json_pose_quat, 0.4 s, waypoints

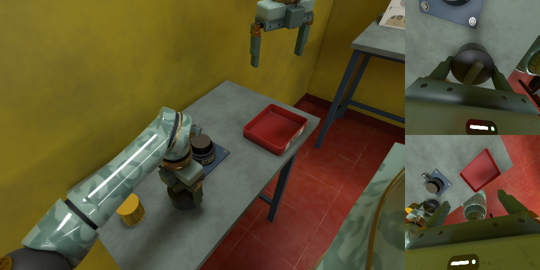R 447 -295 284, -1 0 -100, -41 -91 0, 110. L 462 29 50, 0 1 -100, -100 -8 0, 84. Camera 183 178 551, 55 -44 -71, -69 -72 -8
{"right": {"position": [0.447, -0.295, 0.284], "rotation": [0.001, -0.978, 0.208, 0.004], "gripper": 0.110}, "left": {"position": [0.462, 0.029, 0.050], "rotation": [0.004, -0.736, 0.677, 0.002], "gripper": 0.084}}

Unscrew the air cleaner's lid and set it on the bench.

{"left": {"position": [0.461, 0.030, 0.028], "rotation": [0.004, -0.737, 0.676, 0.000], "gripper": 0.074}}
